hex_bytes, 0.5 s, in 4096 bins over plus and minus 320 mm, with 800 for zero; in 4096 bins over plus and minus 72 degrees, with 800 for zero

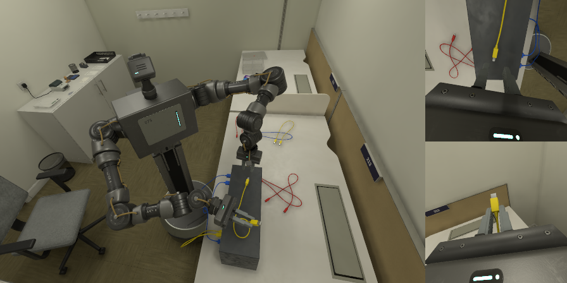R 72 726 299, 90 12 -42, -43 1 -90, 15. L 105 813 604, -3 100 -4, -92 -1 39, 31. Base. Camera 1127, -6 71 70, 100 9 0

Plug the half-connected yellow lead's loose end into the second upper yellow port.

800800800800800800FFF7F680088F8117ED7F0B88800800800
